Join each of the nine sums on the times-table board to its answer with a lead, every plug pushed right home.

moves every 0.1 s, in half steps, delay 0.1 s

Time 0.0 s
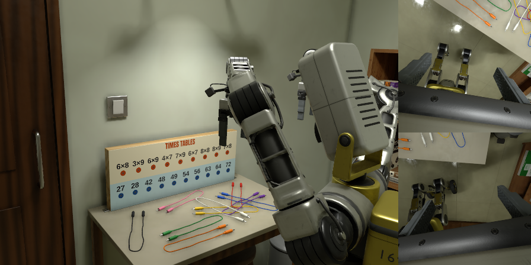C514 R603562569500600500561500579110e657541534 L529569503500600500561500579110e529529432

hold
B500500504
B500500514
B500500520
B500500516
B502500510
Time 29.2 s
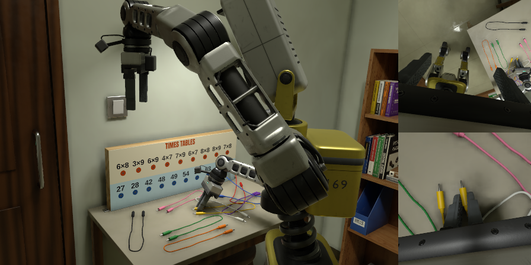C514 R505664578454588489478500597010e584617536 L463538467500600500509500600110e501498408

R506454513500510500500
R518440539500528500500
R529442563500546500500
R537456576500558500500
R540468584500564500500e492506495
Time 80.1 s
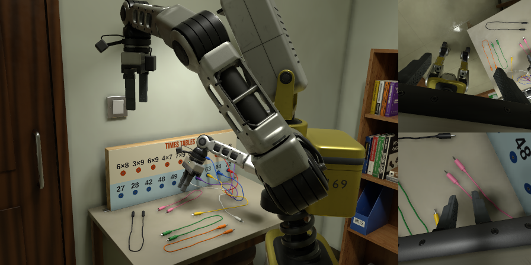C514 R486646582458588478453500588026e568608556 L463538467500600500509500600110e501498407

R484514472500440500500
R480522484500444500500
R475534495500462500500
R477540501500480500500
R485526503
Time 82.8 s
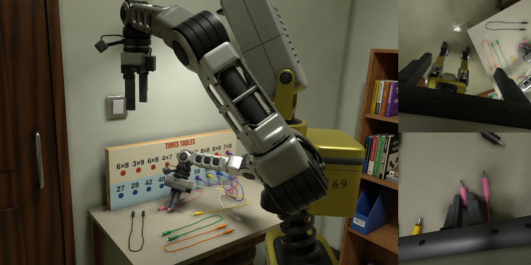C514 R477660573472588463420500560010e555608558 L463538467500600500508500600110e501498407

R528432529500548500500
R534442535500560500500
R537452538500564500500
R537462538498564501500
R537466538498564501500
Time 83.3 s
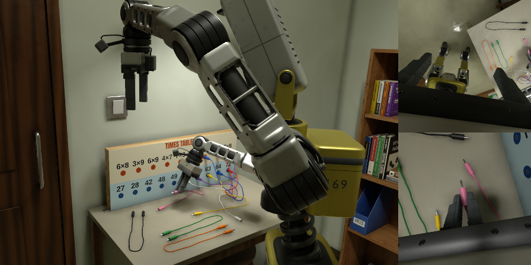C514 R486645582456588482461500592010e570609554 L463538467500600500509500600110e501498408

R538468540499564498500
R539468542499564498500
R540468541500564500500
R542468539500564500500e513516475
R542468539500564500500
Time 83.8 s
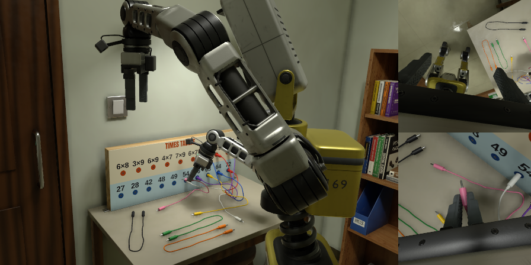C514 R497636593454588509519500598010e577613548 L463538467500600500509500600110e501498408

R540468541500562500500
R540470543499562498500
R536470548500564500500
R526472559500562500500
R515476567500556500500
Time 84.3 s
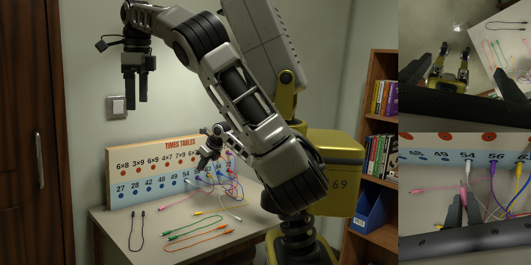C514 R507628606466588533570500571010e575614547 L463538467500600500509500600110e501498408

R497490562500538500500
R484500549502516499500
R485502529502504499500
hold
hold
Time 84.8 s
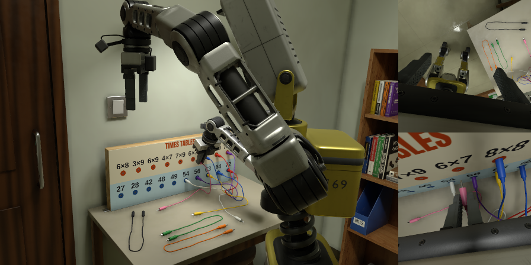C514 R505627616473588538582500558010e568611553 L463538467500600500509500600110e501498408

hold
R493502507497500499500
R488502515
R486500519497500499500
R486500519
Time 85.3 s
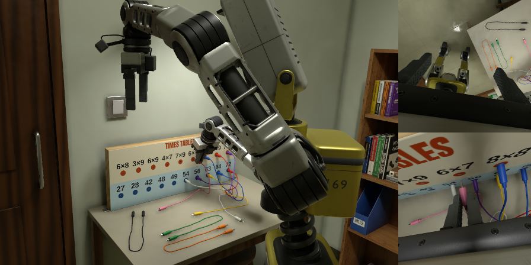C514 R503627619473589537582500558010e566610555 L463538467500600500509500600110e501498408

R488498518
R488500515
R488500518
R485500521
R483500525
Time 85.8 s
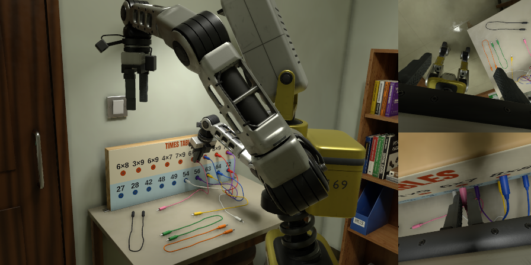C514 R501627622474590535582501558010e563607558 L464537466500600500509500600110e501498407

R481500529
hold
R485500521
R494500509
R502500499
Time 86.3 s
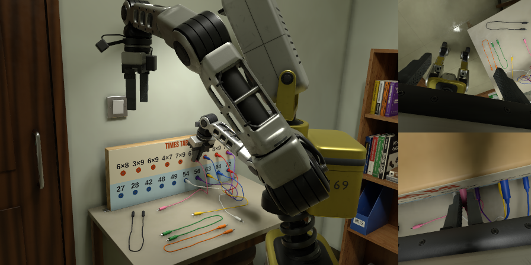C514 R500627623475590535581500558010e562606559 L464538467500600500509500600110e501498407

R504500495
hold
hold
R502500496499500498516
hold
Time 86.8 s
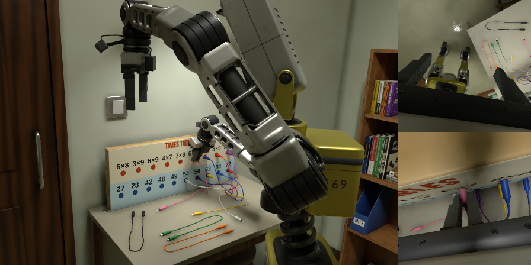C514 R500627623473589537582500558015e563608558 L463538467500600500508500600110e501498408

hold
hold
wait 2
R502484484500494500509
R501472464500486500500
R486488438501466502500
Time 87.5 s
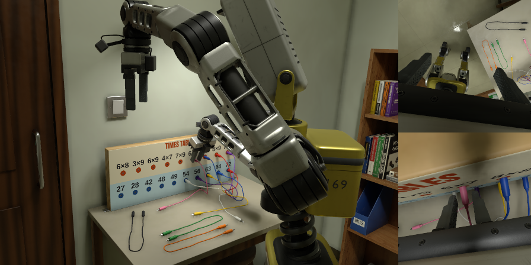C514 R501625620473589536580500560035e565608557 L463538467500600500509500600110e501498408

R468516418500446500500
R460538412500436500500
R457548411500436500500
R455552412501436502500
R455550412499434503500
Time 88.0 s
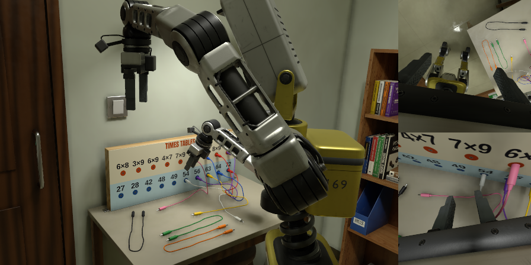C514 R491632598458589519540500591035e570612551 L463538467500600500509500600110e501498408

R456552414498434501500
R457554418500436500500
R453556435500436500500
R450558459498440501500
R455556486498458501500
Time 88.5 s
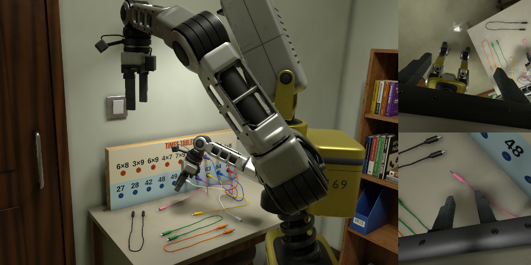C514 R479646578454589492482500598035e566612552 L463538467500600500509500600110e501498408

R464548504501478502500
R481528507
hold
hold
hold
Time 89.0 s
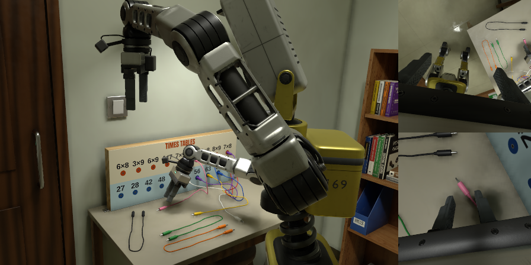C514 R473655578456588485467500594035e561612553 L463538467500600500509500600110e501498408

R492514498
R485530495
R481538493
R480538494
R484532494
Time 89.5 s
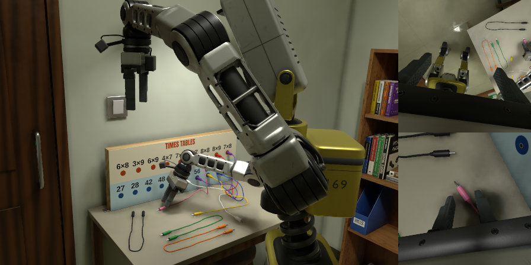C514 R469662577456588485467500594035e557614552 L463538467500600500509500600110e501498408

R491520497
R496510498
hold
hold
R500504500499500498465
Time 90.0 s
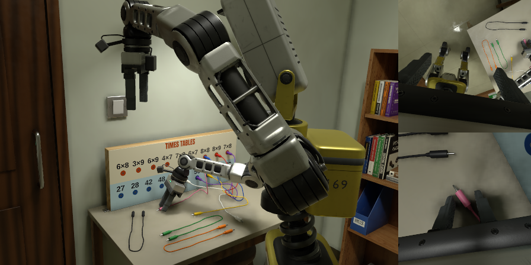C514 R468664577456588485467500594035e556614551 L463538467500600500509500600110e501498408

hold
hold
hold
hold
hold
R499478498500506500500
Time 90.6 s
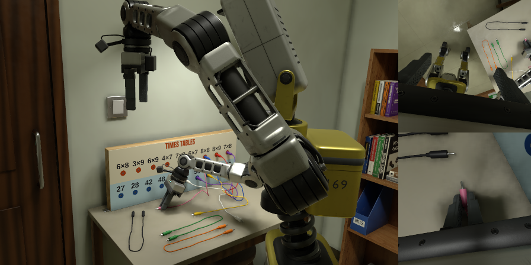C514 R468664577456588485467500594011e556614551 L463538467500600500509500600110e501498408

R497454499500514500500
R494440502500532500500
R493444500500552500500e504514481
R492456498500564500500
R490468499498566501500
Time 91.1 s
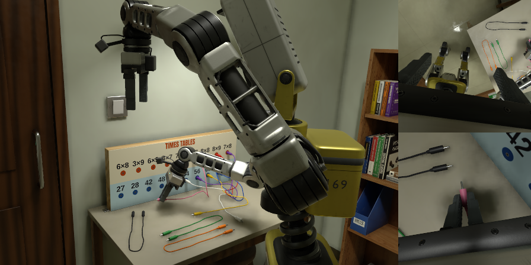C514 R467652577454589498496500600010e557616548 L463538467500600500509500600110e501498408

R491476501498564501500
R493482500500564500500
R493484500500566500500
R491488504500566500500
R486496511500566500500
